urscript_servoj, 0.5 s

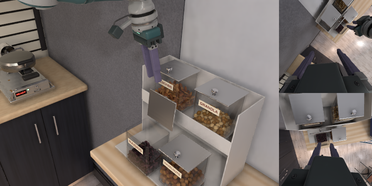R joints 74 30 -87 77 70 -74 17, 442 -153 336, 19 1 -98, 52 -85 9, 30. L joints 90 8 -64 81 86 -115 72, 348 26 532, 0 0 -100, 0 -100 0, 80. Torso joints 1115. Camera 453 -782 677, -7 84 -54, 100 8 0
servoj([1.2935, 0.5315, -1.5201, 1.3456, 1.2176, -1.2938, 0.2953]) # right
rq_move(160) # right
servoj([1.5734, 0.1401, -1.1232, 1.4098, 1.4961, -2.0106, 1.2528]) # left
rq_move(0) # left
set_torso([1.115])

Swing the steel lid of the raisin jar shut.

servoj([1.1771, 0.2656, -1.5603, 0.9741, 1.1269, -1.0439, -0.0106]) # right
servoj([1.5728, 0.1409, -1.1227, 1.4105, 1.4961, -2.0099, 1.2527]) # left
